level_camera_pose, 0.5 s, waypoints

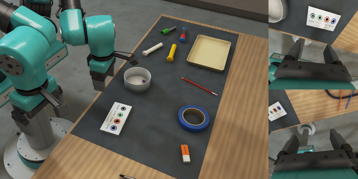R -214 490 404, 0 100 0, -49 0 -87, 94. L -85 572 632, 0 100 0, -29 0 -96, 70. Camera 723, 2 70 72, 100 -3 0
R446623351500600500451500413094 L479643408500600500471500404070

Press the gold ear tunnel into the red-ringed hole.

done
